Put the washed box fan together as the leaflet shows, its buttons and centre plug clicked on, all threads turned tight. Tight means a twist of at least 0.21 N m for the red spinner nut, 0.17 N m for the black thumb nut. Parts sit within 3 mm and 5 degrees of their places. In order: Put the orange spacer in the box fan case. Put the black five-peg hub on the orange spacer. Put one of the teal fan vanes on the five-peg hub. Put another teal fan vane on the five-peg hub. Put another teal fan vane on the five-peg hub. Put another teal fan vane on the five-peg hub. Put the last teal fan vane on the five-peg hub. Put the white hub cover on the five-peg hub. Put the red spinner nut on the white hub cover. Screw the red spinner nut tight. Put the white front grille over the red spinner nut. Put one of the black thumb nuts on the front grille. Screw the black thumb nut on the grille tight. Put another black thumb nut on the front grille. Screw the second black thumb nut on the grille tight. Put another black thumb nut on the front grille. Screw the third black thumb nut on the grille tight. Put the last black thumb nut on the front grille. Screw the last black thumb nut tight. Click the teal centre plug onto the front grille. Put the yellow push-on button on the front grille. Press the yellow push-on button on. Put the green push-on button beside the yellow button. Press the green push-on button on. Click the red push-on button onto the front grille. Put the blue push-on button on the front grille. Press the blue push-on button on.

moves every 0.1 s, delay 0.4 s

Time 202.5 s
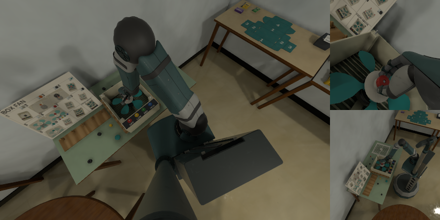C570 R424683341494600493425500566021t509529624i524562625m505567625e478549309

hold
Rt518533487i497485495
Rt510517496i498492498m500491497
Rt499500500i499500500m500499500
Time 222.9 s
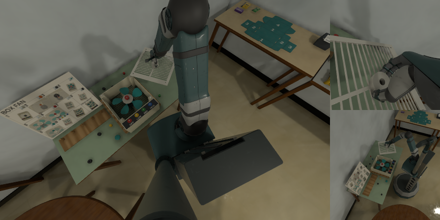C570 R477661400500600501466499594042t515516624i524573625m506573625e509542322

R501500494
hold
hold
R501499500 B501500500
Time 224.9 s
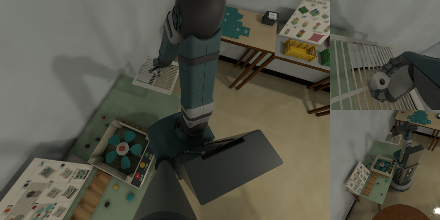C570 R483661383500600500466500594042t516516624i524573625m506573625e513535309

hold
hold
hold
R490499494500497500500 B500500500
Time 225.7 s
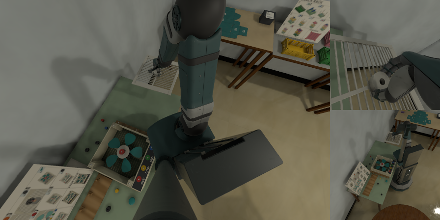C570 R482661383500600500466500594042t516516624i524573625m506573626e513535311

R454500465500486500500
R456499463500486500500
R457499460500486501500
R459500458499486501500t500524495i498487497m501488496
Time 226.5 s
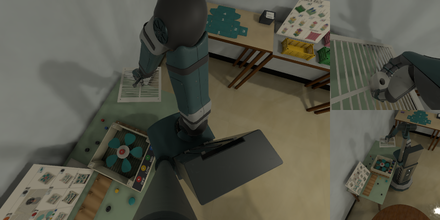C570 R450662359500600500435500576042t515516624i524573625m506573626e503534304

R471500448499485500500
R474500447499486500500
R477500445499486501500t503525495
R481500444500485501500
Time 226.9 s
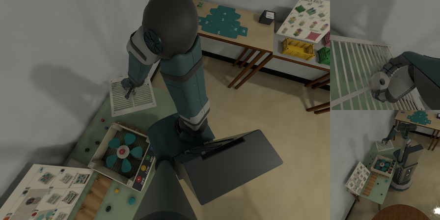C570 R436662340500600500420500560042t514516624i524573625m507573626e499534298

R483500443500485500500
R487500442499485500500
R490500442499485500500
R493499441499485500500
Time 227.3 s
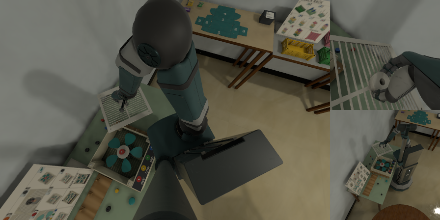C570 R427662319500600500409500543042t514516624i524573625m507573626e495534291

R496499441499485500500
R499500441499485500500
R503500441499485500500
R506500441499484500500
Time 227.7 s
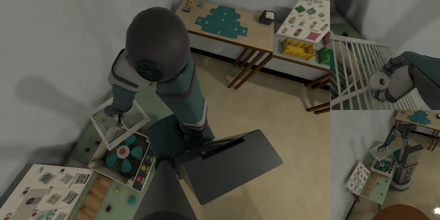C570 R422662296500600500402500521042t515516624i524573625m507573625e494533284

R509500441499484501500
R512502444499485501500
R514505448499486500500
R513508460499489499500t504525495
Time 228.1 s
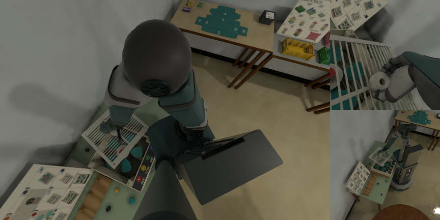C570 R422663273501600500400501500042t515516624i524573625m507573625e494533277

R510509473499493500500
R506506485499496500500
hold
hold
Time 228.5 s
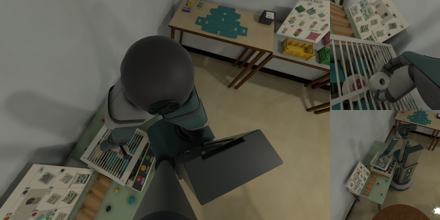C570 R427664252500600501402500479042t515516624i524573625m507573625e494533270

R500500499
hold
R500504500501498500500
R501507500503496501500
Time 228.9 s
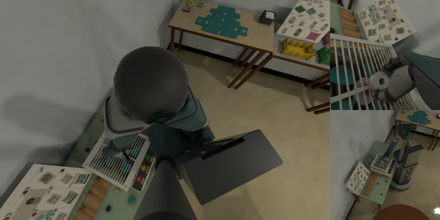C570 R429666247500600500403500474042t517516624i524573625m507573625e492534267

R501508500
R500506500t501525495m499488496
R500505500
R500505500
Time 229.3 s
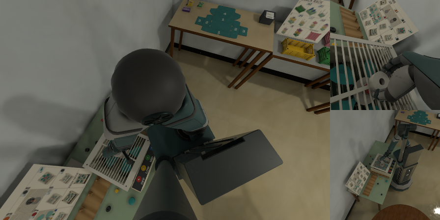C570 R429668246500600501404500472042t517516624i524573625m507573625e491534267

R501505500
R500505500
R501505500
R501507501
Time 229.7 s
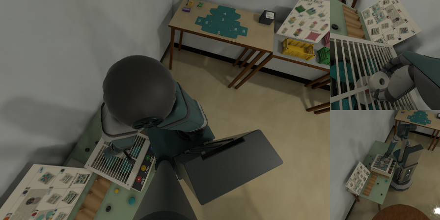C570 R429671246499600503404500470042t516516624i524573625m506573625e488536266

R501509501
R501511501501499499500
R501511501
hold
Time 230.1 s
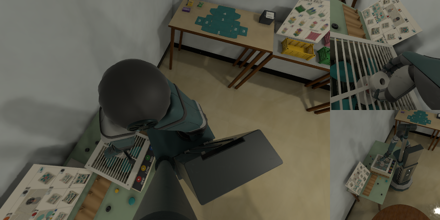C570 R429672246499600502404500470042t516516624i524573625m506572625e486537266

R502511501
hold
R502510501
R502504501
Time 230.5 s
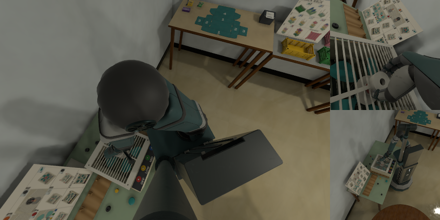C570 R428672246499600503405500470042t517515624i524572625m506571624e485537265

R502497501
R501492501500500500500
R501488501
R501490500
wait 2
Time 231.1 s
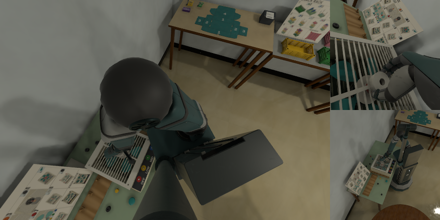C570 R429671247500600503405501470042t517515624i524572625m506572625e487537266

hold
R500503501
R500506501
R499506500
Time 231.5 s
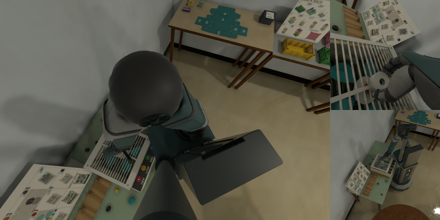C570 R429668246499600503405500470042t517515624i524572625m506572625e491535267

R500505500
R500505500
R500505500
R500503500500501500500
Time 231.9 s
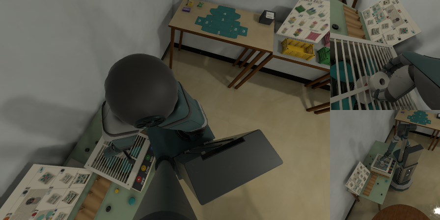C570 R429670247499600503405500470042t517515624i524572625m506572625e489536266

R500501500499501500500
hold
R501499500500499500500
R501499500501498500500
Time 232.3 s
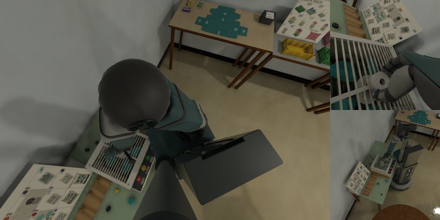C570 R429672247499600503405500470042t516515624i524572625m506572625e486537266

R502499500501498500500
R501499501501499500500
R501500501
R500500501500501500500
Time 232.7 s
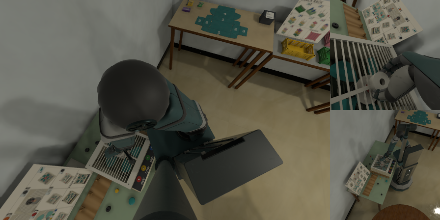C570 R429672246499600503405500470042t516515624i524572625m506572625e486537265

R500499501499502500500
R499499501499502500500
R499499501499502500500
R499499500
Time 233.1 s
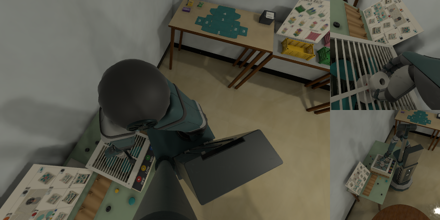C570 R429672247499600504405500469042t517516624i524573625m506572625e486537266

R499499499500500500500
R499500498501498500500
R500500498501498500500
R501499499501498500500
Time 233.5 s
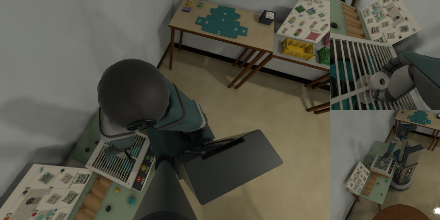C570 R429672247499600502404500471042t516516624i524572625m506572625e486537266

R502499498501498501500
hold
R502500500500500500500
hold
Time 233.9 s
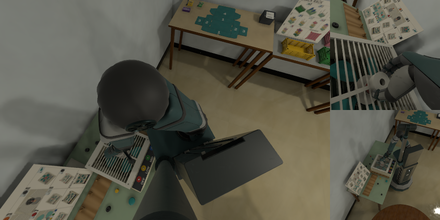C570 R429672246499600503405500469042t516515624i524572625m506572625e486537265

R502499501499502499500
hold
R501499502499502500500
hold
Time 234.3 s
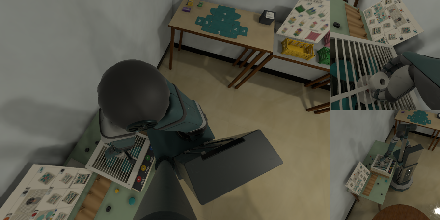C570 R429672246499600504405500468042t516515624i524572625m506572625e486537265

R499500501500500500500
R499500501501499500500
R499499500501498500500
R499499499501498500500
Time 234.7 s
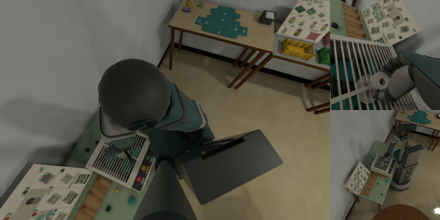C570 R429672247499600502404500471042t516516624i524572625m506572625e486537266

R500499498501498500500
R500499499500500500500
R500499499499501500500
R501500500498502500500
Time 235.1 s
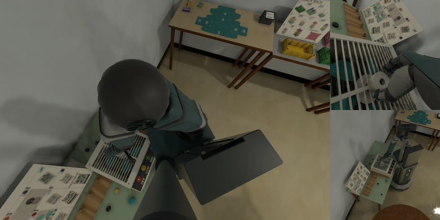C570 R429672247499600504405500469042t516515624i524572625m506572625e486537266

R502500500499502500500
hold
R500500500500500500500
R500501501501499500500
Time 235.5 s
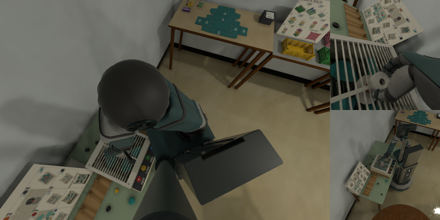C570 R429672246499600503405500469042t516515624i524572625m506572625e486537265

R500503501
R500505500
R500505500
hold
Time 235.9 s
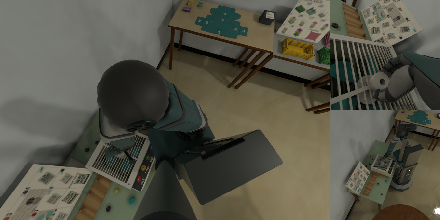C570 R429673246499600503405500470042t516515624i524572625m506572625e486537265

Rt503525495m500488496
hold
hold
R500502500
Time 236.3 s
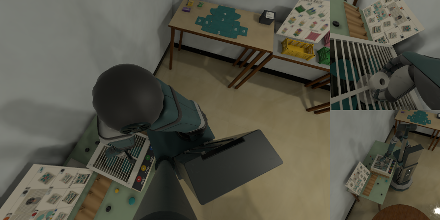C570 R429675247499600503405500470042t516515624i524572625m506572625e484539265

R501505500t502519497i499491498m500491497
R501505500t501506499i500497499m500497499
Rt500499500i500501500m500501500
Rt500497500i500503500m500503500
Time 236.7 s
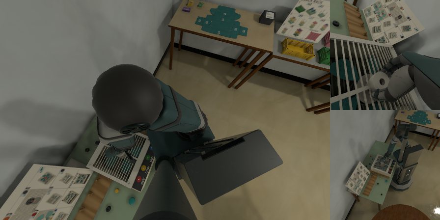C570 R429675247499600503405500470042t517515624i524572625m506572625e484539265

Rt500495500i500505500m500505500
Rt499492500i499511500m500511500
Rt499496500
Rt499499500i500505500m500506500
R498498501t499502500i500501500m500501500
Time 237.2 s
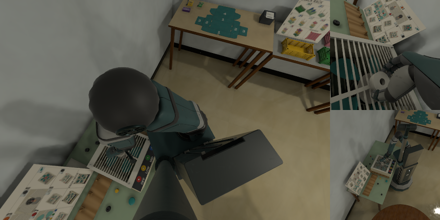C570 R429676247499600503405500470046t517513624i524574625m506574625e482540264

R493490503500501500500
R485482505500503500500t500507500i500494500m500494500
R471481510500505500500t500503500i500488500m500488500
R457485514500506500500t500499500i500488500m500488500
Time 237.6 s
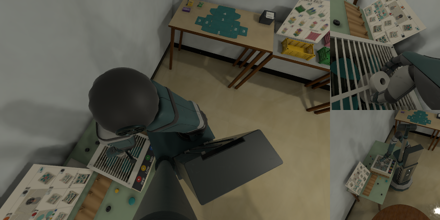C570 R429676247499600503405500470061t516508624i524584625m506584625e482540264

R449490517499507500500t500506500i500498500m500499500
R448494518499508500500t500504500i500497500m500497500
R449498519499507500500t500502500i500499500
R449501519499507501500t500509499i499492499m500492499
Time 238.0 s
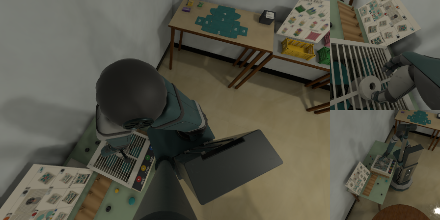C570 R422671249500600503404500473051t515513625i524579625m506579625e485538267

R450509519499506501500t500505500i500498500m500498500
R454518518499505501500t500505500
R463530514499504500500t500504500i500499500m500499500
R474539510499503501500t500511498i499495499m500495499
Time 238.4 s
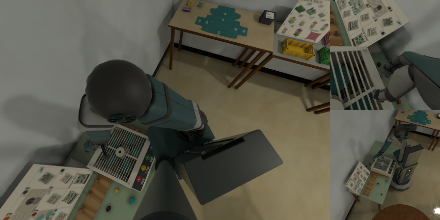C570 R401668255501600502401501484042t515515625i524573625m506573625e477542270

R486537506499502501500t500501500i500501500m500501500
R495529503
R500516501
hold
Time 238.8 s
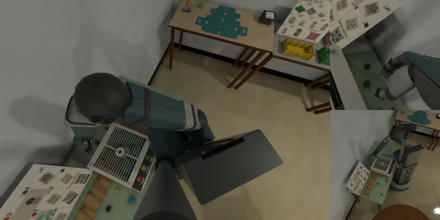C570 R382675262501600501400501492033t516521624i524570625m506570625e464553272

hold
hold
R495514499
R490528497
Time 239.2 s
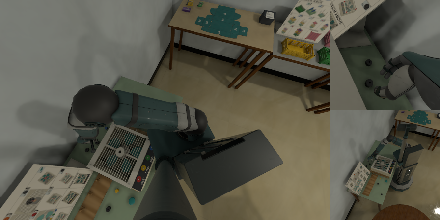C570 R378687263501600500400501494032t515523624i524570625m506570625e457562272

R490536497
R493535497
R497528499
R499519500
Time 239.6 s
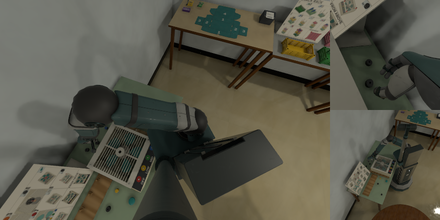C570 R377689263500600500400500494033t515523624i524571625m506571625e455564272

R500509500
hold
hold
Rt500505500i500496500m500495500
